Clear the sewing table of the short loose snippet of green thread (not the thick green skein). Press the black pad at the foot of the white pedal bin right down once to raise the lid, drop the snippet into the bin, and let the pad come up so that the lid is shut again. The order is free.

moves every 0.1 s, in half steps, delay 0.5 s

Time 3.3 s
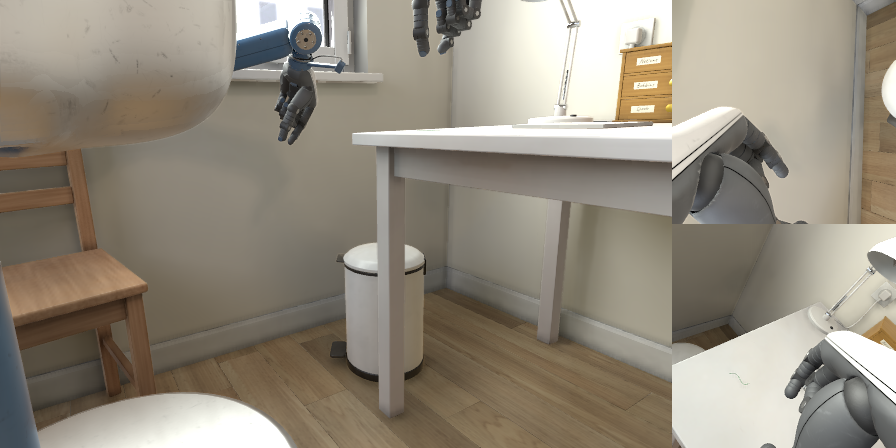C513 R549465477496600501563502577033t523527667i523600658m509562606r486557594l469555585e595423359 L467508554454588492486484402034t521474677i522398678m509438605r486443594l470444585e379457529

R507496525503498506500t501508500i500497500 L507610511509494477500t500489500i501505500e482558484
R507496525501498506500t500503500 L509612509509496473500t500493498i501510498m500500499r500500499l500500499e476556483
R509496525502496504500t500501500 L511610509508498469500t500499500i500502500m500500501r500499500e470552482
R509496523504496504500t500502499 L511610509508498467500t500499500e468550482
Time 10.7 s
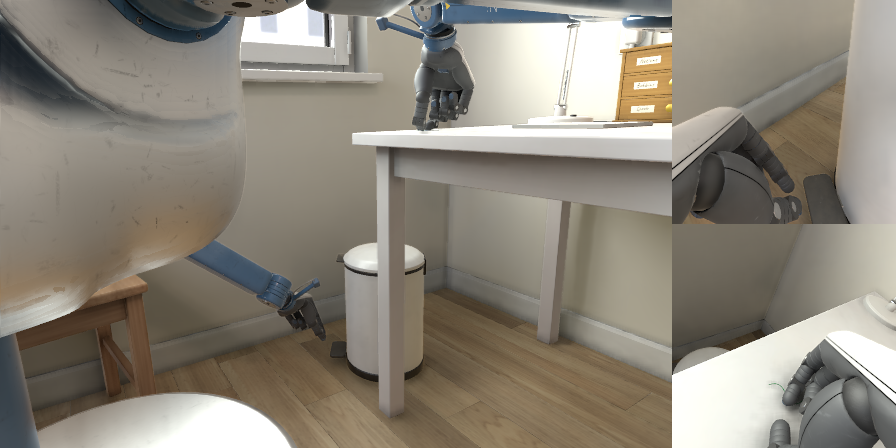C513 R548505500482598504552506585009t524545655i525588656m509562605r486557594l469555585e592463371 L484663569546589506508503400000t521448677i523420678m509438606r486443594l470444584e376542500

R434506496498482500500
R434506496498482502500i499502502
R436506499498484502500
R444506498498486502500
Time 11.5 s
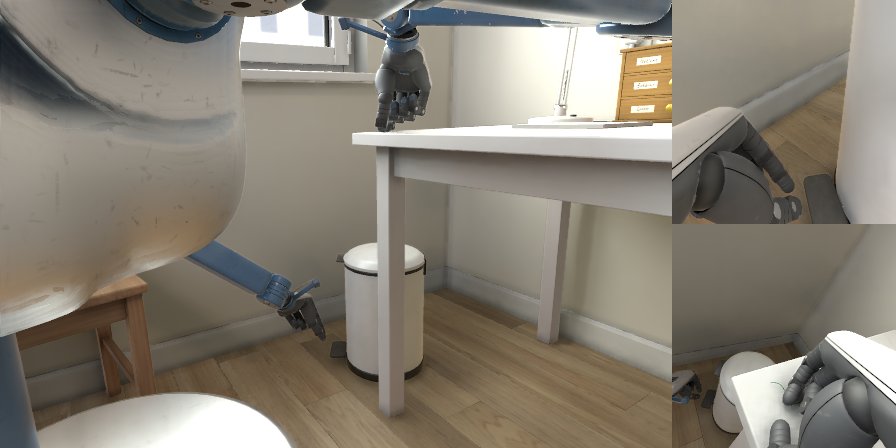C513 R524505500482598500531506595009t524545655i525589656m509562605r486557594l469555585e589464379 L484663569546589506508503400000t521448677i523420678m509438606r486443594l470444584e376542500

hold
R488506497498496500500i499502502
R482506498498494500500
R474508499498492502500
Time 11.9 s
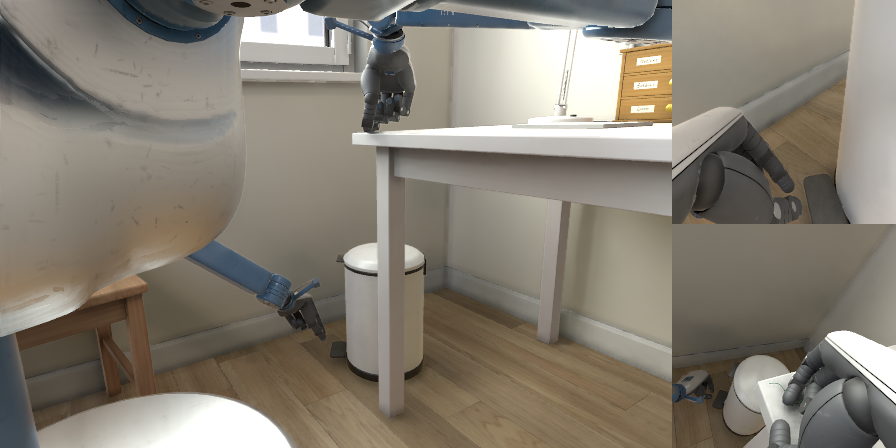C513 R518505501482598499527506596009t524545655i525588657m509562605r486557594l469555585e588464382 L484663569546589506508503400000t521448677i523420678m509438606r486443594l470444584e376542500

R474508499498490502500
R474506497498490500500
R478506497498492500500i499503502
R484502498
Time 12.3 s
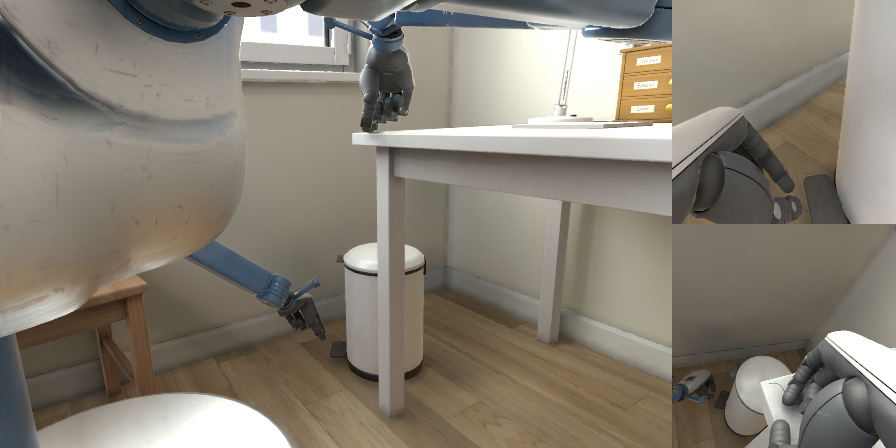C513 R516505501482598499525506597009t524545655i525588657m509561605r486557594l469555585e587464383 L484663569546589506508503400000t521448677i523420678m509438606r486443594l470444584e376542500

R492498497
R496490498
R498486500500500500500
R501486508504502500500i500500499
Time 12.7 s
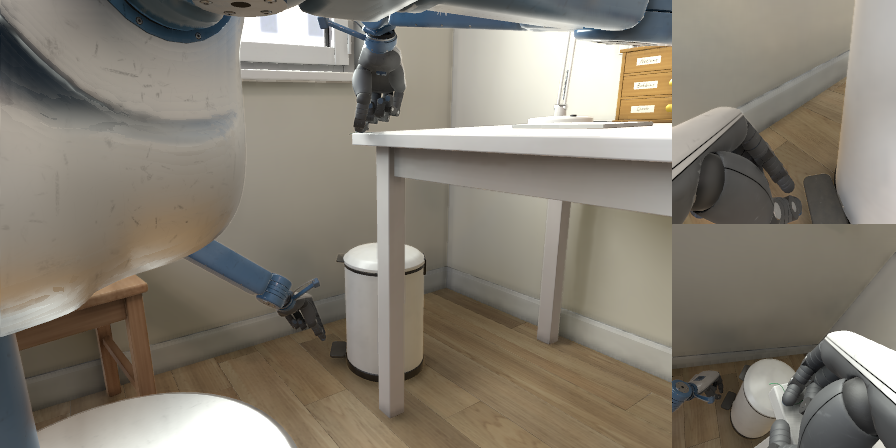C513 R512505501482598497519506598009t524545655i525588657m509561605r486557594l469555585e586464385 L484663569546589506508503400000t521448677i523420678m509438606r486443594l470444584e376542500

R504490519506506499500i501498498
R507496525508508499500
R507498527508510499500i500499499
R506500519506508499500
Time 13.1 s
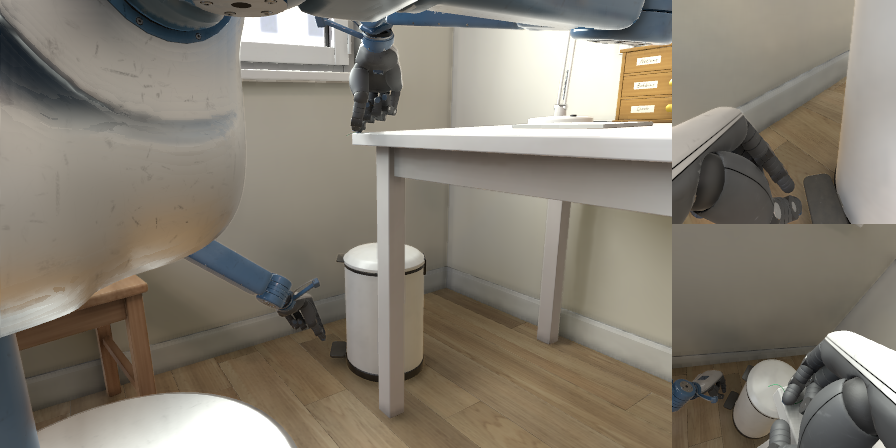C513 R511504501482598497519507598010t524545655i524591659m509562605r486557594l469555585e586463386 L484663569546589506508503400000t521448677i523420678m509438606r486443594l470444584e376542500

R503498512504506498500
hold
hold
R500498498
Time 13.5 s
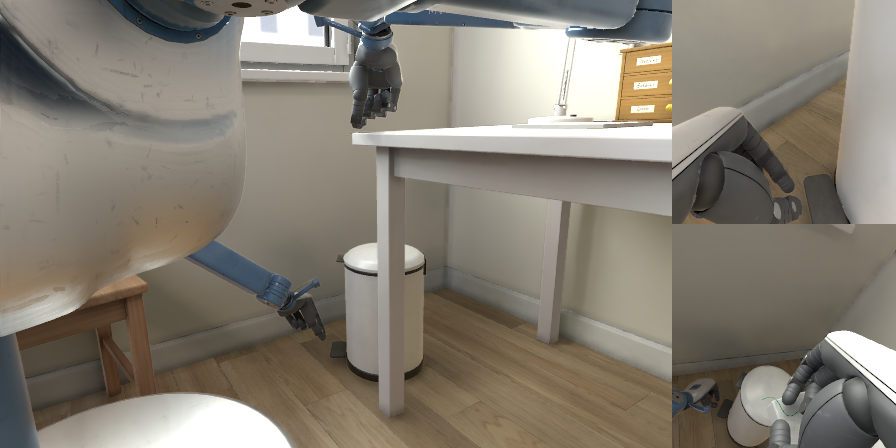C513 R512503506482598502524502597009t524545655i525589657m509562605r486557594l469555585e585463387 L484663569546589506508503400000t521448677i523420678m509438606r486443594l470444584e376542500

R500498498502500500500
hold
hold
R494500499
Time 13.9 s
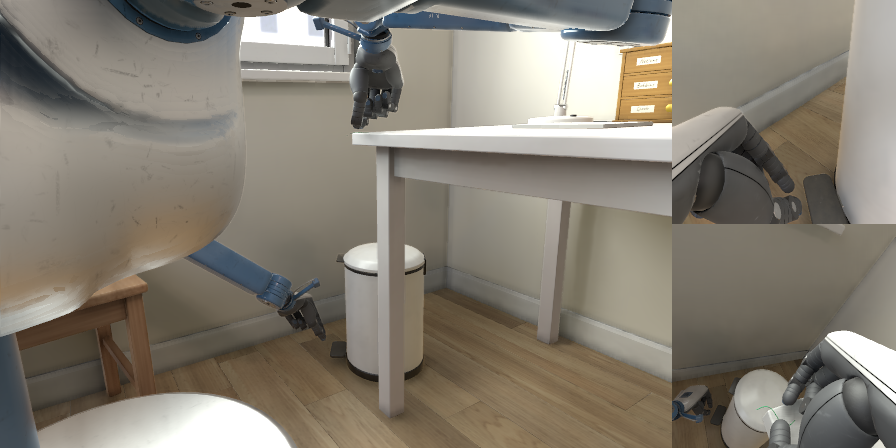C513 R513503508483598504526500597009t524545655i525589657m509562605r486557594l469555585e584463388 L484663569546589506508503400000t521448677i523420678m509438606r486443594l470444584e376542500

R486502502
R477506505
R475508507
R479514504
R488518501t500501500i500498500
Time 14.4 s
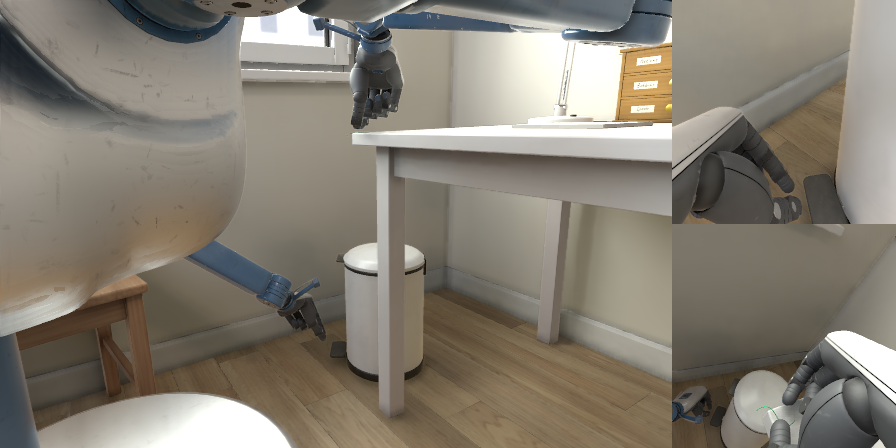C513 R513503509483598505526500597009t524545655i525589657m509562605r486557594l469555585e584463388 L484663569546589506508503400000t521448677i523420678m509438606r486443594l470444584e376542500

R492520499t500505500i501495500
R496516500
R498508498i501495500
R500502498t500503500i500495500
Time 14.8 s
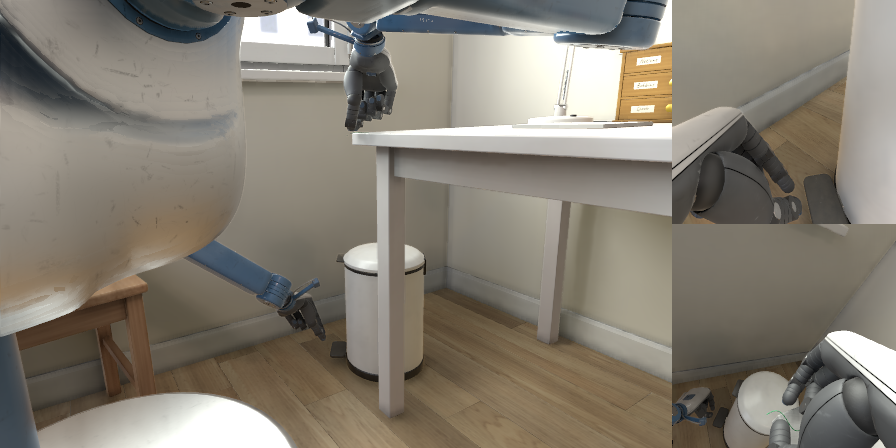C513 R508505510483598505526500597009t524545655i525589657m509562605r486557594l469555585e582464392 L484663569546589506508503400000t521448677i523420678m509438606r486443594l470444584e376542500

Ri500495500
Rt500503500i500495500
Rt500504500i501495500
Rt500504500i501495500
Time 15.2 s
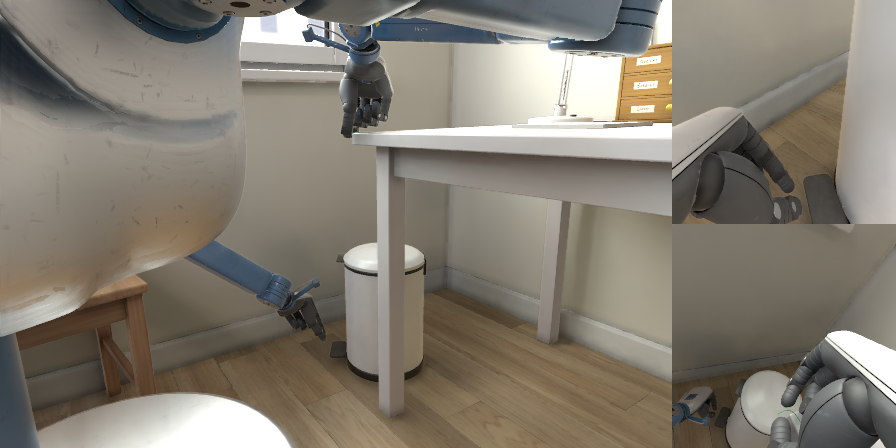C513 R507509510483598505526500597003t524549655i526585657m509561605r486557594l469555585e582466392 L484663569546589506508503400000t521448677i523420678m509438606r486443594l470444584e376542500

Rt500505499i500495499
Rt500505499
Ri501495499
Rt500504500i501495499
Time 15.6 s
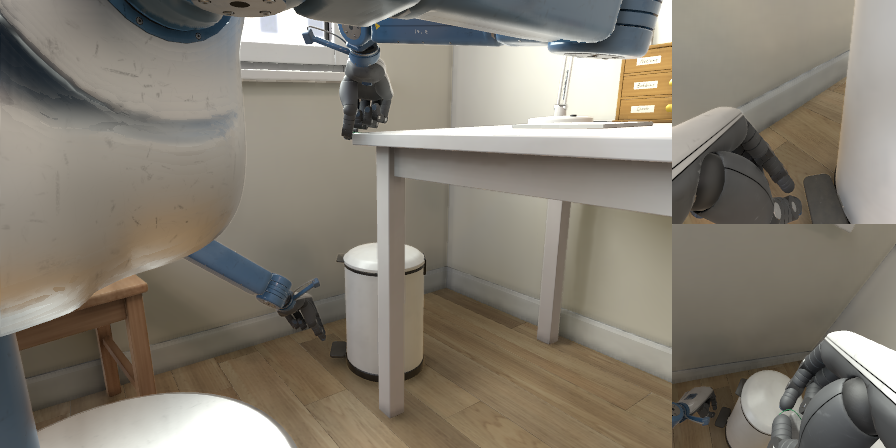C513 R507509510483598505526500597000t524552655i526579657m509561605r486557594l469555585e582466392 L484663569546589506508503400000t521448677i523420678m509438606r486443594l470444584e376542500

Rt500504500
R500496498t500505499
R498488498t500502498i500498498
R498478498t501504497i501495497m500500499r500500499l501500499
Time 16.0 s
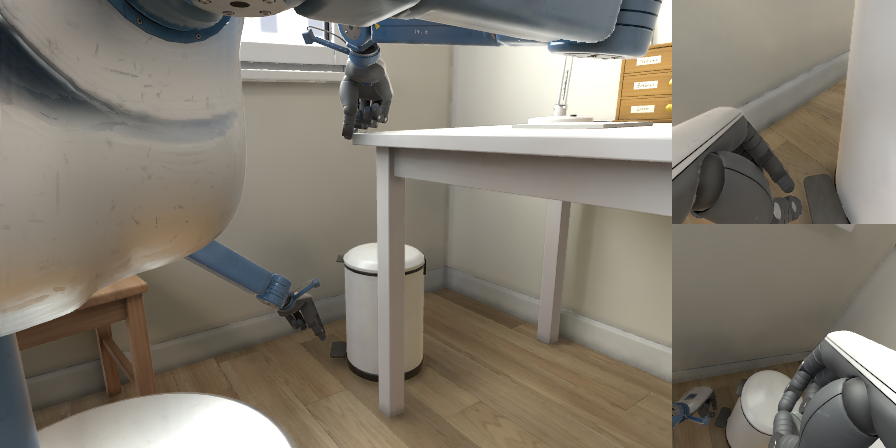C513 R507509510483598505526500597000t524557655i526575657m509561605r486557594l469555585e582466392 L484663569546589506508503400000t521448677i523420678m509438606r486443594l470444584e376542500

R500470498m500500495r500500496l501501496
R506466499
R518460498t500505498m500500495r500500496l501501496
R530458497m500500496r500500496l501501496
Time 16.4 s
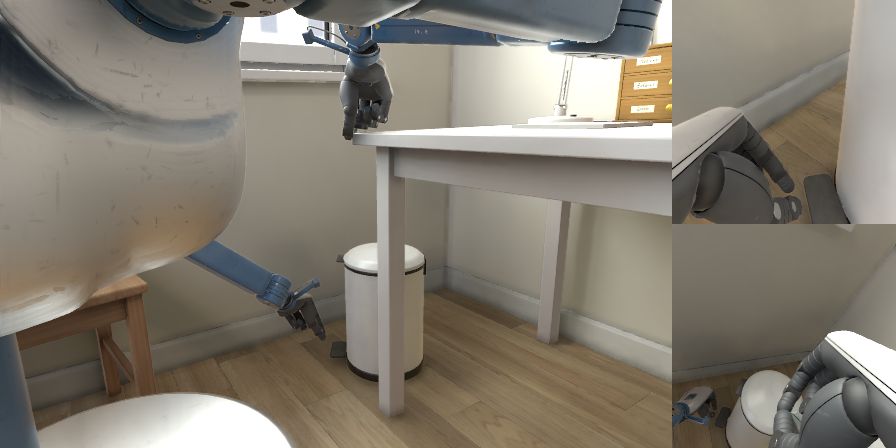C513 R507509510483598505526500597000t524558656i527574658m509561605r486557594l469555585e582466392 L484663569546589506508503400000t521448677i523420678m509438606r486443594l470444584e376542500

R530462497i500495497m500500496r500501496
R523472497m500500496r500501496l500501497
R512484497m500500496r500501496l500501497
R506492499i501494497m500501496l500501497
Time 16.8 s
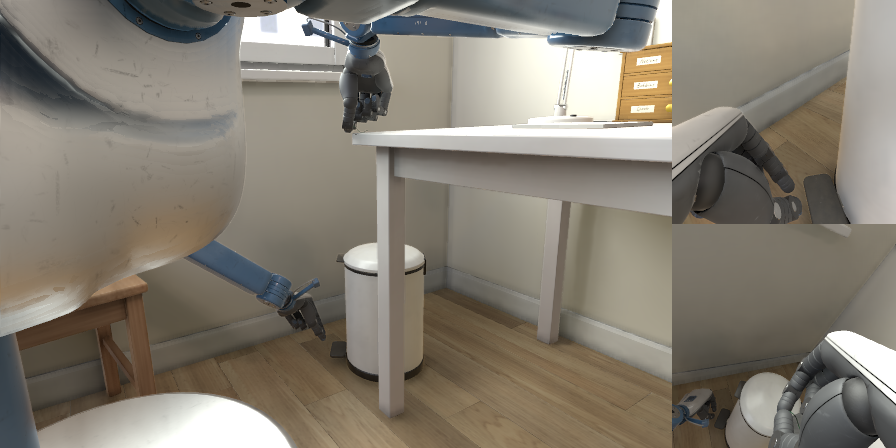C513 R507503511483598505526500597000t524558655i527574657m509562600r486557590l470556581e582462392 L484663569546589506508503400000t521448677i523420678m509438606r486443594l470444584e376542500

Rm500501497r499501497l500501497
Rt501506497m500501497r499502498
Rm500501498r500502498
Rm500501498r500502498
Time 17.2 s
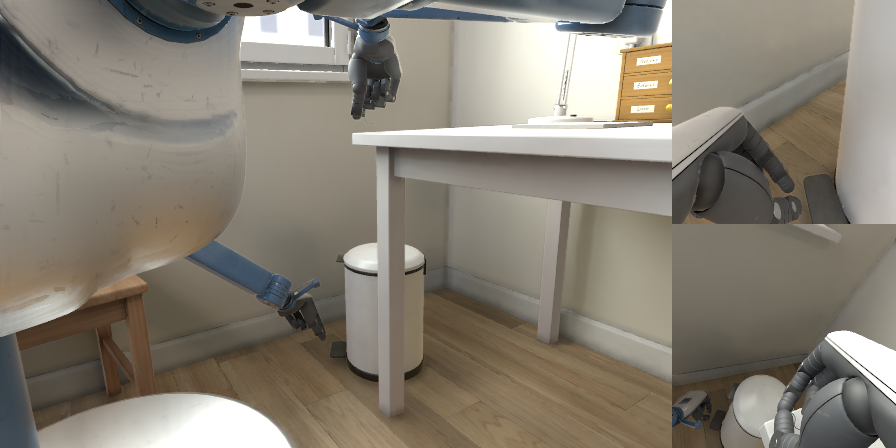C513 R513497510483598505526500597000t524558655i526574657m509562595r486558585l470558577e584460390 L484663569546589506508503400000t521448677i523420678m509438606r486443594l470444584e376542500

Rl500501499
R500498500 L502498500
R501498508502502500500 L510504501
R503498525502504502500i501493496 L522512503500498500500
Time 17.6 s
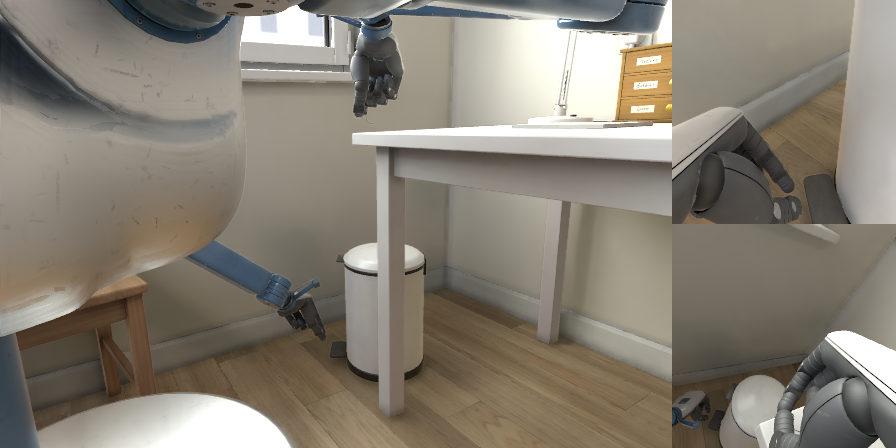C513 R513496511483598505526500597000t524558655i527574657m509563591r486559581l469559573e584460390 L484663569546589506508503400000t521448677i523420678m509438606r486443594l470444584e376542500

R509498545503506506500 L536522504
R511498564505508507500t501507497 L541526507
R511498576507510509500 L538526506502496500500
R511496580509512509500 L530522505
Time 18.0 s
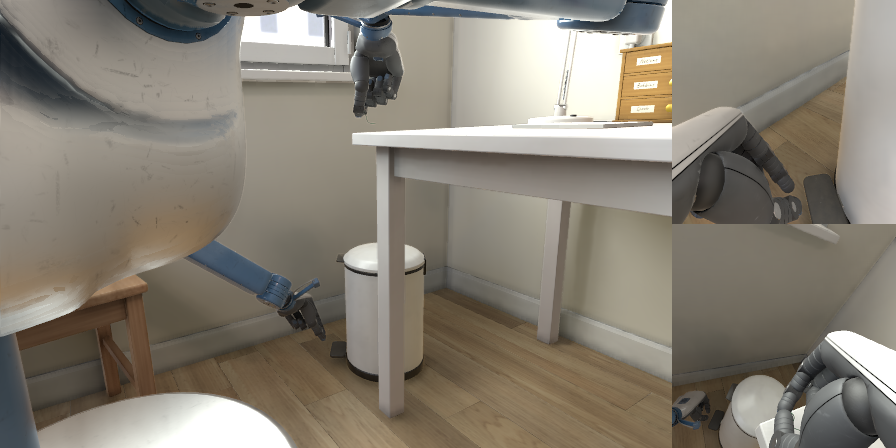C513 R513496511483598505526500596000t524558655i527574657m509564589r486561580l469560572e583460390 L484663569546589506508503400000t521448677i523420678m509438606r486443594l470444584e377542500

R513496580511512509500 L518520502
R513496582511512507500 L510516501
R515502582511512507500 L504516500
R511504580511512507500 L502516498
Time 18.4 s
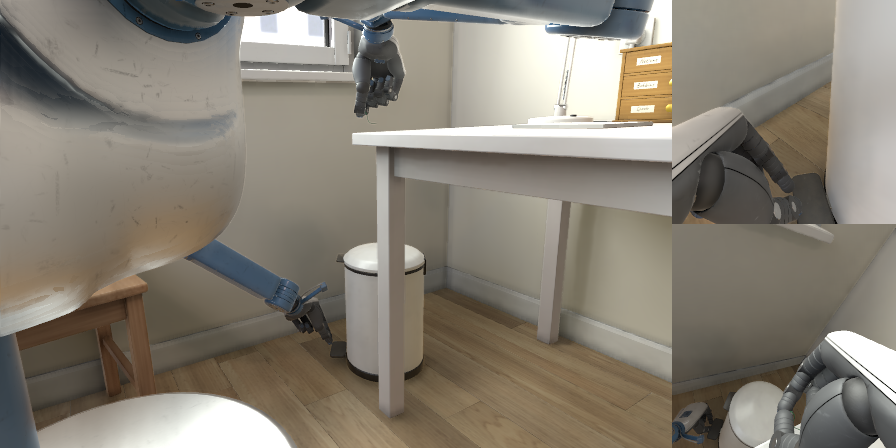C513 R515496521479598508531499595000t524558655i527574657m509564589r486561580l469560572e580461397 L491668570546589506508502400000t521448677i523420678m509438606r486443594l470444584e388546496

R512510574509512507500 L500524498
R512514570509512507500 L500530496t497501500
R513518566509510507500 L500532496
R511524562509510507500 L501534494t495503501
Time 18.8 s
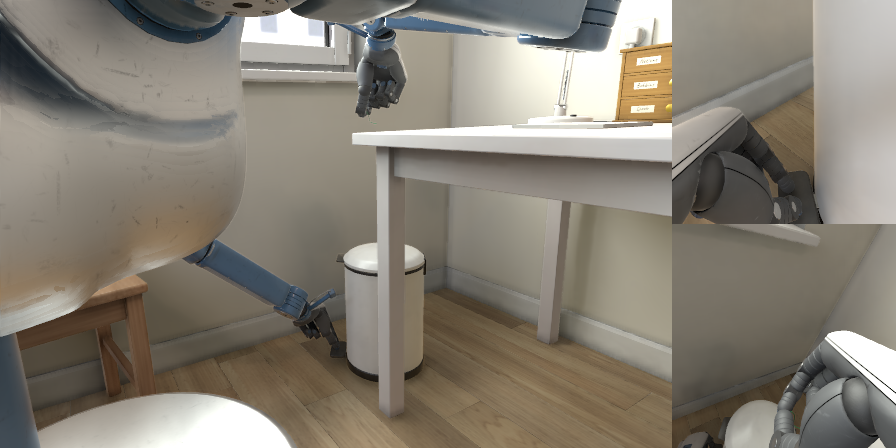C513 R517496539474595514538497593000t524558655i527574657m509564589r486561580l469560572e573463405 L495672571546589507510503401000t522448677i523420678m509438606r486443594l470444584e395548493

R510526557507510507500 L503532494t494503501i499498500
R508528551507510505500 L501532494
R506522539508508503500 L500528496t494504501
R505516523 L500524496t494505501
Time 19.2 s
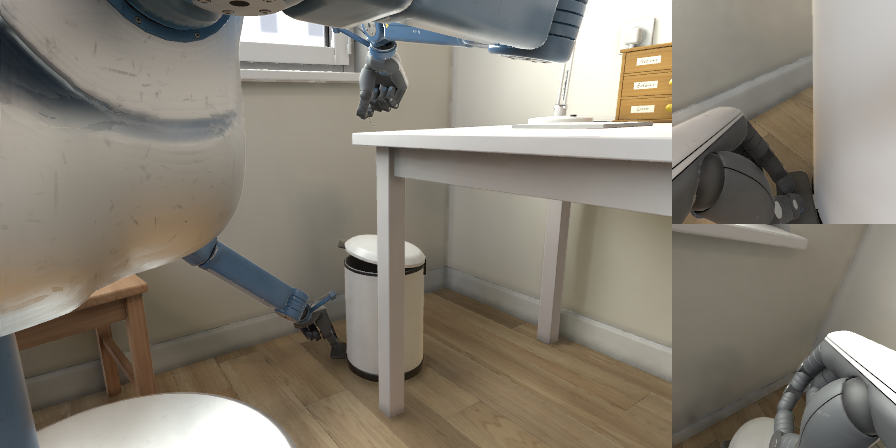C513 R519499554470593520544495589000t524558655i527574657m509564589r486561580l469560572e567466413 L495675571546588507510502401000t525446676i523420678m509438606r486443594l470444584e399550491

R503506510504502500500 L499518494t493506501i500501500
hold
Lt493507502i500499500
Lt497501500i501503499m500500499r500500499
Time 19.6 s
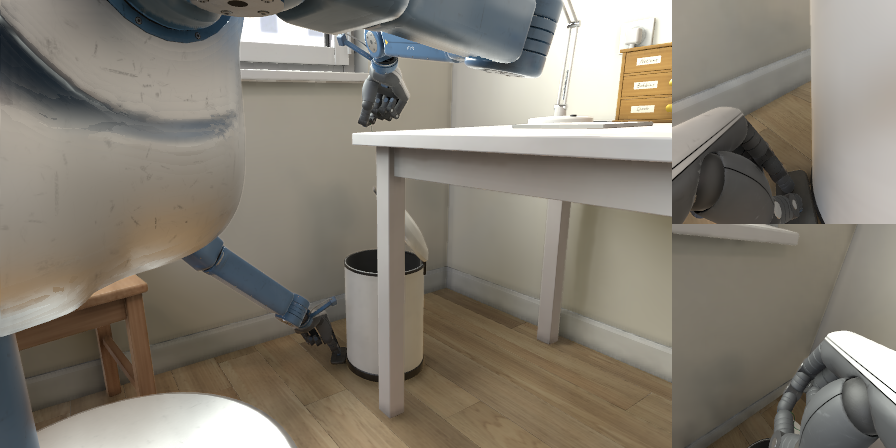C513 R521504566467591525549494587000t524558655i527574657m509564589r486561580l469560572e561470418 L496680571546588506510502400000t524445676i523419678m509438606r486443594l470444584e405551487

R500498500 Lt498496499i501506498m500500496r500499496l500500497
Lt498492498i501510497m500501495r500500496l501500496
R500498502 Lt498490497i501510496m500500495r500500496
Lm500500495r500500496l501499496
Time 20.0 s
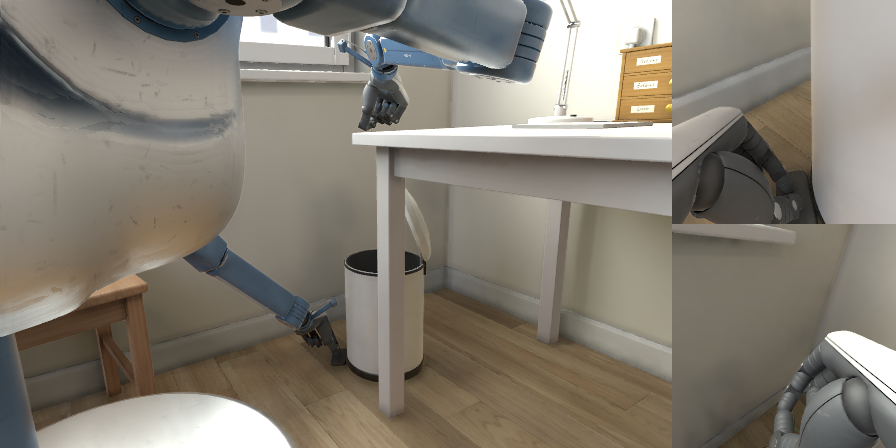C513 R521506568467590527550493586000t524558655i527574657m509564589r486561580l469560572e560471419 L496680571546588506510502400000t524446676i523419678m509438606r486443594l470444584e406551487

Lt497494499i501507498m500500496r500500496
Lt497494499i501507498m500500496r500499496l500499497
Lt497494498m500500496r500499496l500499497
Lt497496499i501505498m500500496r500499496l500499497
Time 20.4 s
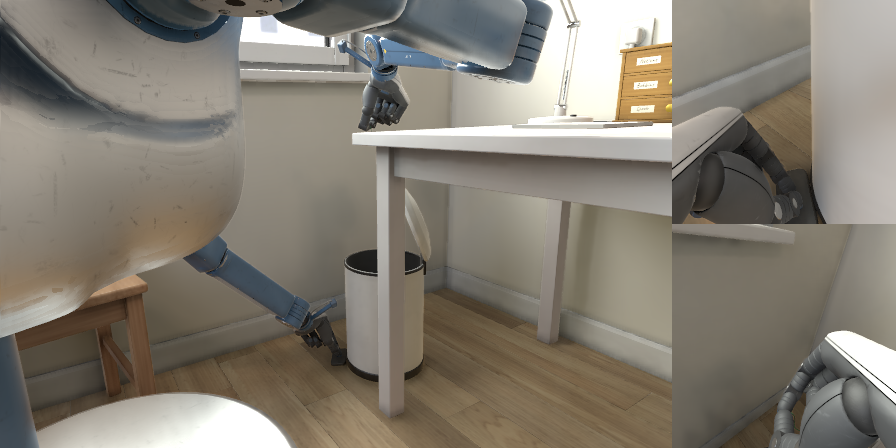C513 R521506568467590527551493586000t524558655i527574657m509564589r486561580l469560572e560471419 L496680571546588506510502400000t526442674i524425676m509439601r486443590l470444581e407552487

Lt496498500i500503499m500500496r499499496l500499497
Lt496499500i500502500m500500496l500499497
L499518494t496500500i500501500m500499497r499498498l500499498
L499522494t496501500m500498498
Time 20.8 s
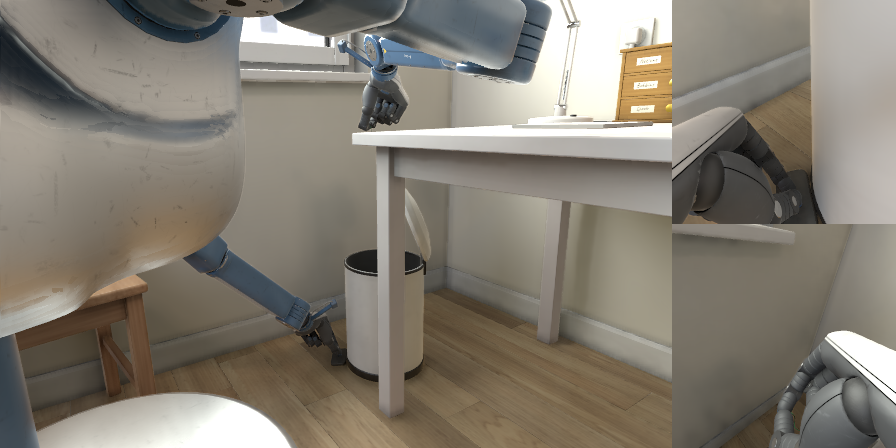C513 R521506568467590527551493586000t524558655i527574657m509564589r486561580l469560572e560471419 L496680571546588507510502401000t526441674i524425676m509438596r486443585l470443577e407552487

L499524492t496501501i500499500m500499500r500498500l501500501
Lm500500502r500499502l501501502
Lt496497500i500501500r500499501
Lt496497499i500503499m500500499r500499499l500500499
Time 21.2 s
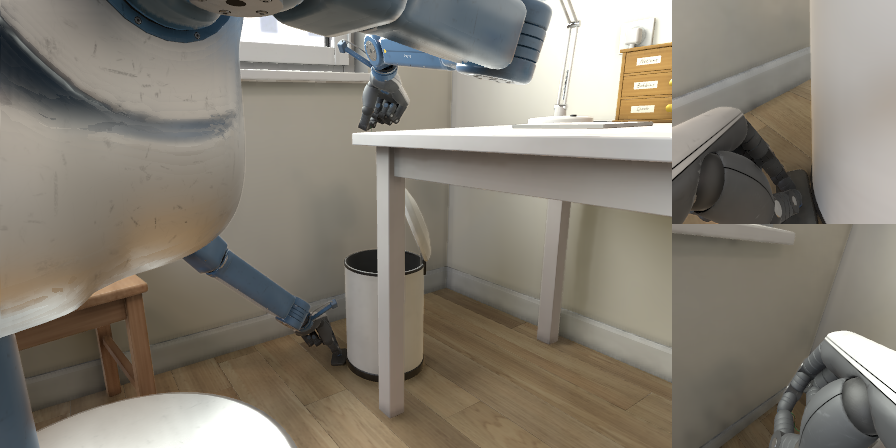C513 R521506568467590527551493586000t524558655i527574657m509564589r486561580l469560572e560471419 L496680571546588507510502401000t526442674i524425676m509438591r486442581l469441573e407552486

hold
Lt496497500r500499498
Lt496495500i500503499m500500499
Rt501502497i501498497m500499503r500499502l501499502 Lt497494499i501505498
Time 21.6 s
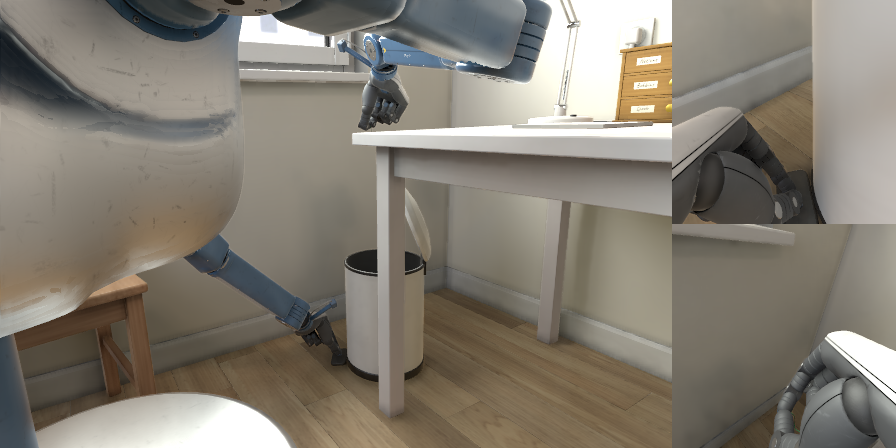C513 R521505568467590527551493586000t524558655i527574657m509564589r486561580l469560572e560471419 L496680572547588506510502400000t526442674i524425676m509436591r486440582l469442574e408552486

Rt500492499i499509499m500496506r500496505l501499504 Li501505499m500500499l500499500
Rt500484502i498517500m500499513r500498508l502495508 Lt496497499i500503499
Rt500484501i497517501m500500508r500499506l501497509
Rm500500504r500500504 Lt496498500i500501500
Rt500497499i500503500m500500503r500500503l500500504 Lt496497500i500502500
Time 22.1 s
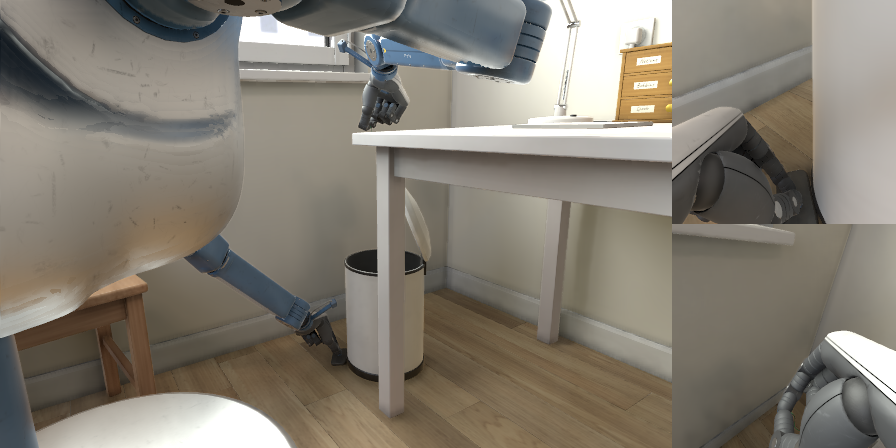C513 R521505568467590527551493586000t524558655i527574657m509563590r486560580l469560573e560471419 L496680572547588506510502400000t526442674i524425676m509436590r486439580l469441573e408552486

Rm499500505r500500503 Lt496495499i500503499
Rr500500503 Lt496496499
Rr500500503 Lt496497500i500501500
Lt496498500
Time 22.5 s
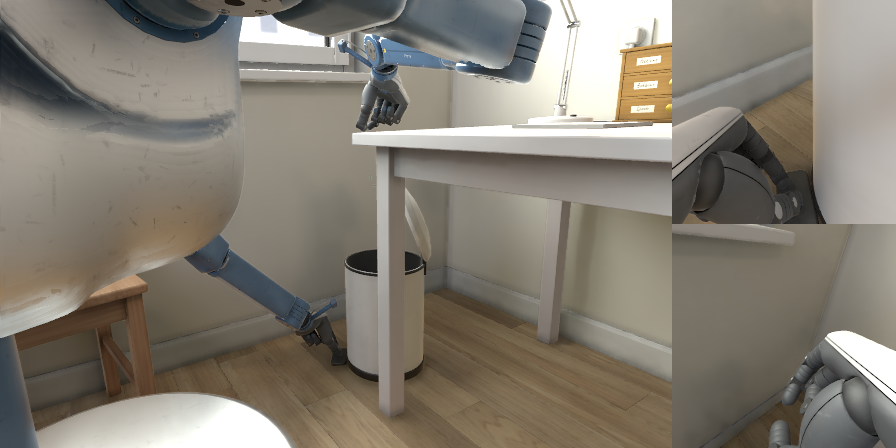C513 R521506568467590527551493586014t524542655i524592657m509562601r486558589l470556583e560471419 L496680572547588506510502400000t526443674i524426676m509436589r486439580l468440573e408552486

Lt496497500
Lt496498500
Lt496499500i500499500
Lt496500500i500498500m500500501r500501501l501501501
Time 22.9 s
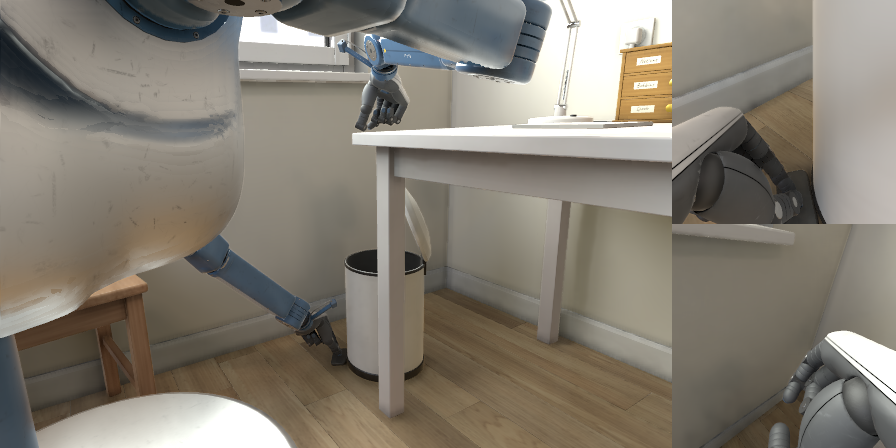C513 R521505568467590527551493586015t524541655i525592657m508561605r486558592l470555584e560471419 L496680572547588506510502400000t526442674i524426676m509436589r486439580l468440573e408552486

Lt495501501m500501503r500501502l501501502
Lt496499500i499500500
Lt496495499i500504499
R502502502 Lt496491498i501508498m500499499r499500499l501500499
Lm500499498r499499498
R500502500 Lt496492498i501506498
Lt496495499i501504499m500500498l500499499
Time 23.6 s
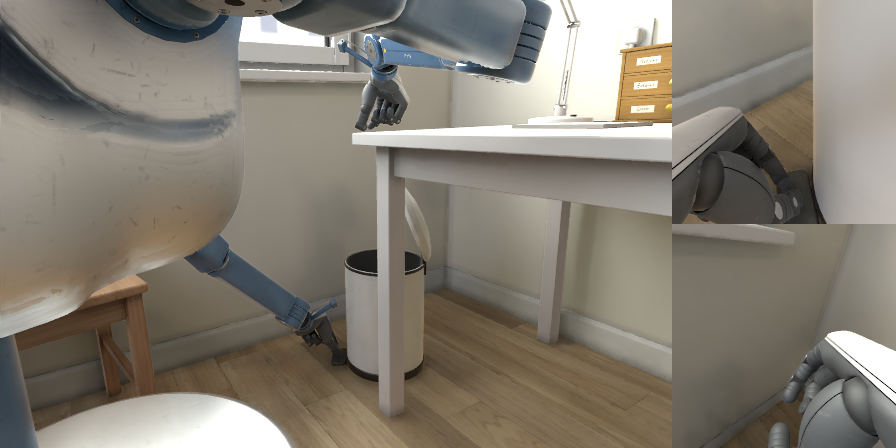C513 R521505568467590527551493586015t524541655i525592657m508561605r486558593l470555584e560471419 L496680572547588506510502400000t527442674i524425676m509437591r486440581l469441574e408552486

R500502500 Lt496497499i500502499r500500499
R500500498t500497500i499503500 L499520488t495499500i499500500
R501498494t500493500i499506499 L497512488t495500500i499499500m500500501
R499494488498500498500t499490502i498509501 L495504489t496498500i500501500l501501501e502500500
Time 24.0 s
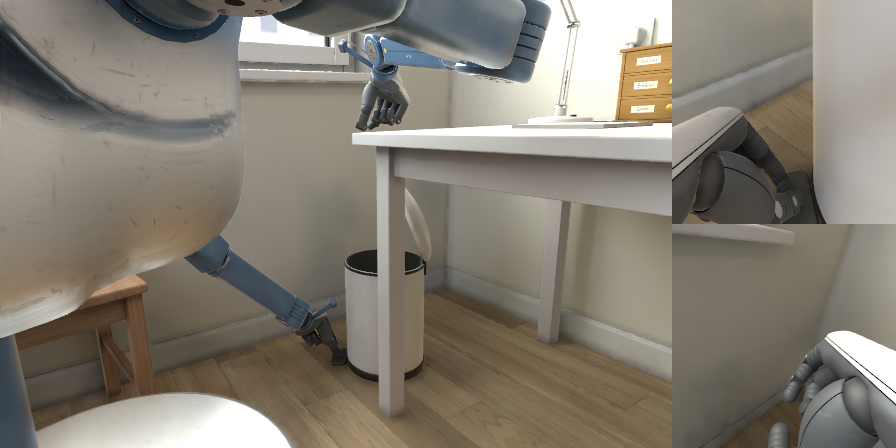C513 R521506568467590527551493586015t524541655i525592657m508561605r486558593l470555584e560471419 L496680572547588507510502401000t527442674i524426676m509436590r485439581l469441573e409552486

R497488477496500498500t497490507i498508506 L495496489l501500500
R492480465496500496500t495490513i498510513 L493486493m500500499
R493476453496500496500t498492516i499510518 L494478495t497500500i501502499
R494472443495500493500t501495513i500508514 L496472500t497506502i499495501m499502512r500503511l502503510
R495470439493500493500t503497507 L496472498m499502510r500503509l501503508
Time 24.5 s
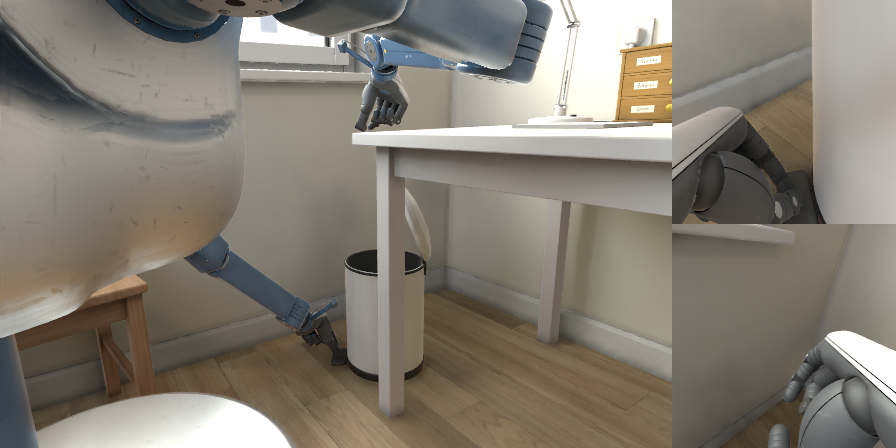C513 R522506568467590527551493586022t524537655i524597656m508562606r486558593l470555584e561470418 L496680571546588507510503401000t526442674i524425676m509436590r485439580l469440572e406552487

R491470437491500493500 L496474498t498508501i499493501
R491470437491498493500t501499501 L496474500t499511500i499492500m500500503r500500503l500500502
R491470439491498493500t500498501e516482484 L496476500t499514500i499490500m500500503r500500503l500500502
R493472441493498493500t499498501 L496474500t500513500i499489500m500500503r500500503l500500502
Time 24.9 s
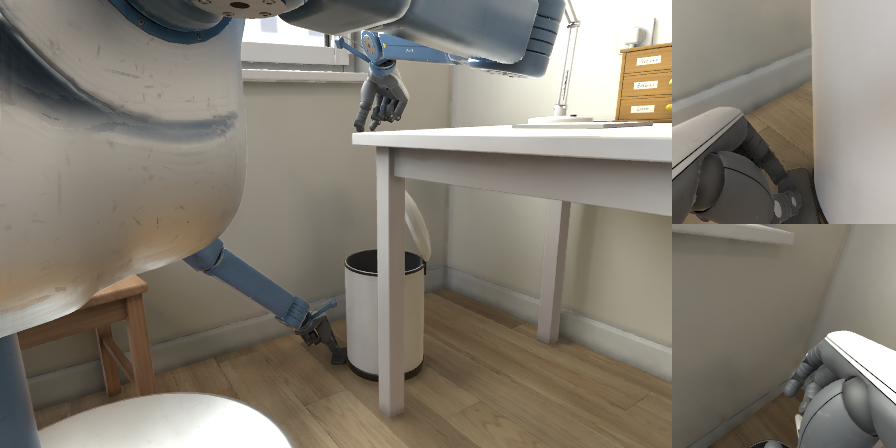C513 R521502561470592526551493586042t520523671i521612675m508562606r486558593l470555584e566467414 L495678571546589508510503401000t524443675i524424677m509436590r486439580l469441573e400550490

R494478447493500493500 L496474500t500510500i499489500m500500503r500500503l500500502
R497480457493500495500 L494472501i499492500m500500503r500501502
R496484467 L490464501l501501501
R498490480496498498500 L480446502l501501501e454470529
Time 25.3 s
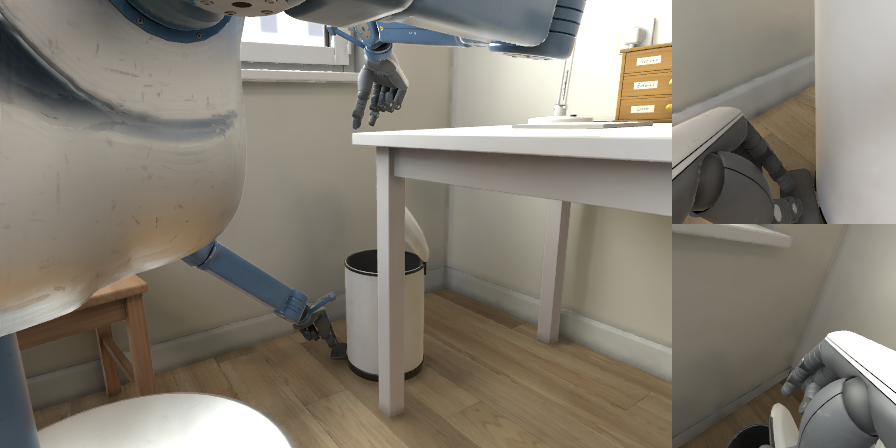C513 R519496548475594522551494586045t523522676i522613678m508562606r486558593l470555584e571462408 L494673570546589508510503401006t521454676i522415678m509438601r486442590l469444581e393548493

R500496486 L474428501
L469416505i500499500
R498498496498500500500 L472424501
L478442501
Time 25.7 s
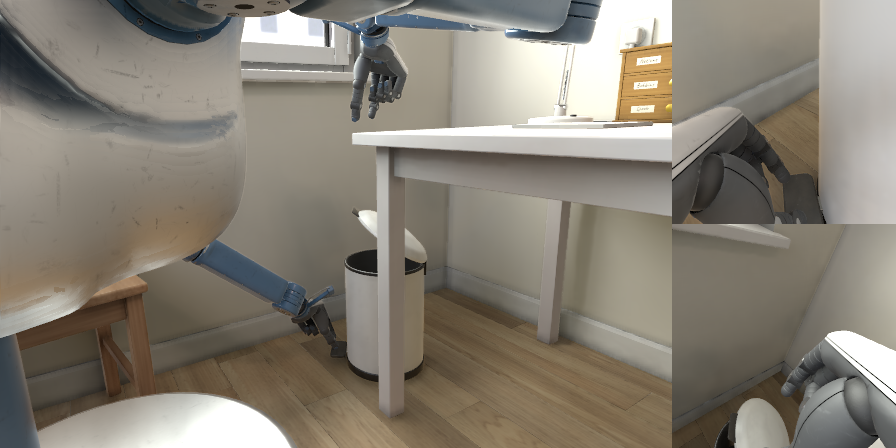C513 R518492538479596519551495586047t522520677i522613678m508562606r486558593l470555584e573458405 L493668570546589508510503401024t521466676i522403678m509438605r486443594l469444584e387546496

L488466501e480478516
hold
hold
R500498498
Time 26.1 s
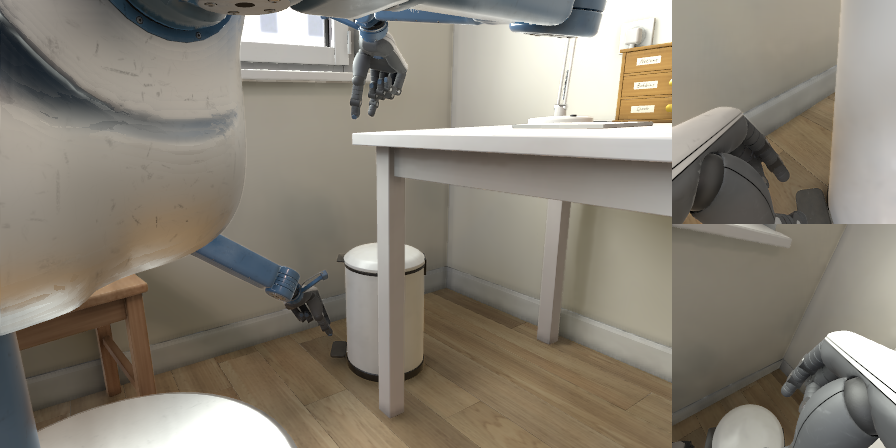C513 R518491536480596517551495586047t522520677i522613678m508562606r486558593l470555584e574457404 L487653571545589508511504401025t521466676i522402678m509438606r486443594l470445584e373538503

hold
hold
hold
R501496494
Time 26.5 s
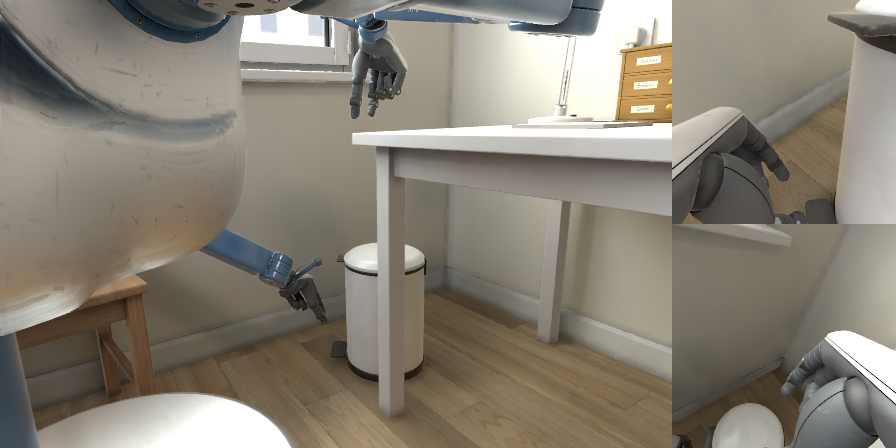C513 R518491536480596517551496586047t522520677i522613678m508562606r486558593l470555584e574457405 L485647571546589507510503401025t521466676i522402678m509438606r486443594l470445584e370535505

hold
hold
hold
hold
hold
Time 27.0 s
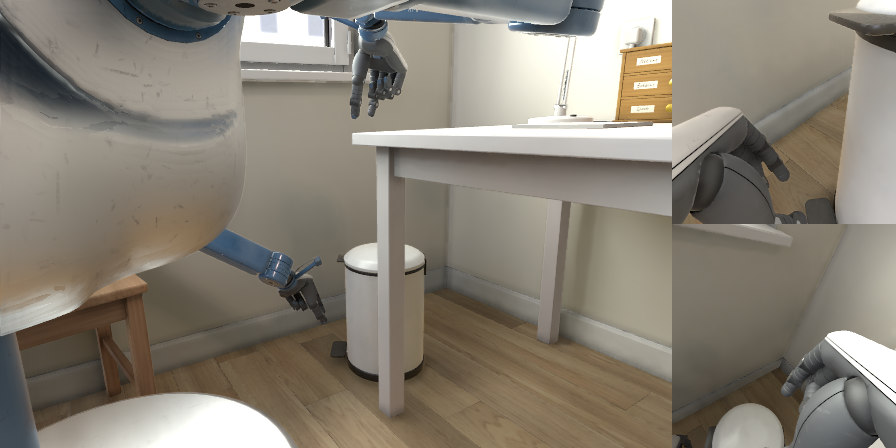C513 R518491536480596517551496586047t522520677i522613678m508562606r486558593l470555584e574457405 L485647571546589507510503401025t521466676i522402678m509438606r486443594l470445584e370535505

hold
hold
hold
hold
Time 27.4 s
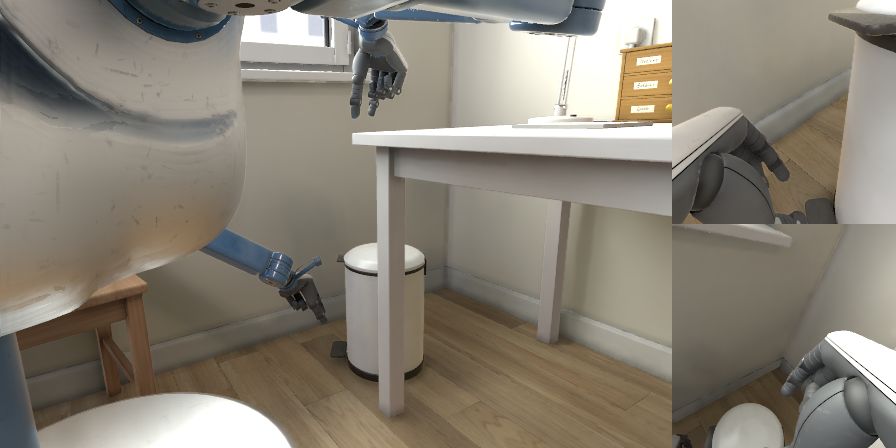C513 R518491536480596517551496586047t522520677i522613678m508562606r486558593l470555584e574457404 L485647571546589507510503401025t521466676i522402678m509438606r486443594l470445584e370535505

hold
hold
hold
hold
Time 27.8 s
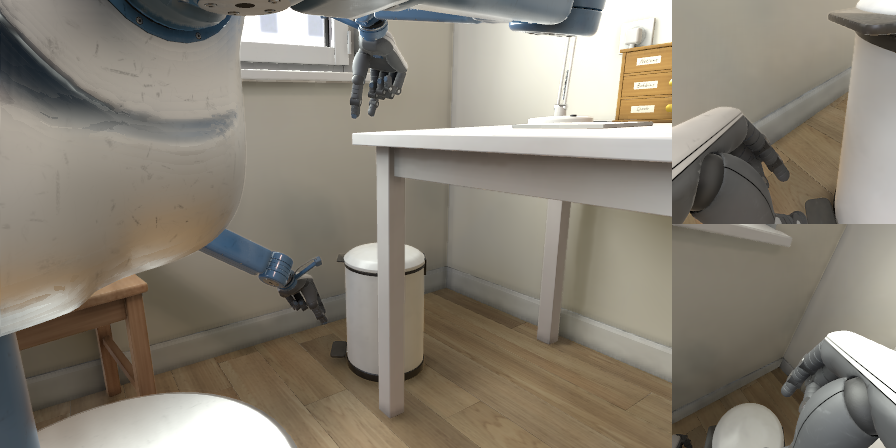C513 R518491536480596517551496586047t522520677i522613678m508562606r486558593l470555584e574457404 L485647571546589507510503401025t521466676i522402678m509438606r486443594l470445584e370535505

hold
hold
hold
hold
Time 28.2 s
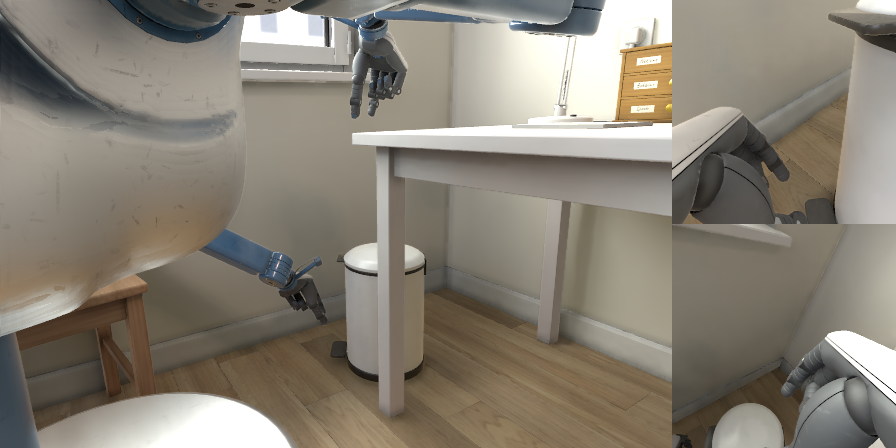C513 R518491536480596517551496586047t522520677i522613678m508562606r486558593l470555584e574457404 L485647571546589507510503401025t521466676i522402678m509438606r486443594l470445584e370535505

done
